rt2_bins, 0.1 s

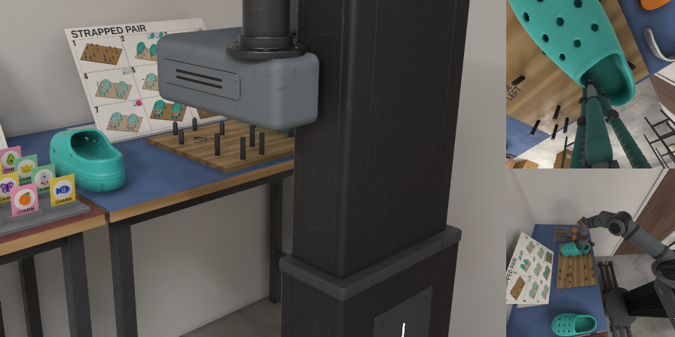R 518 -448 68, 0 0 -100, 7 -100 0, 15. Base. Camera -588 657 449, 71 -63 -32, -66 -75 0

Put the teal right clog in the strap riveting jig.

0 128 128 128 128 129 128 254 128 128 128
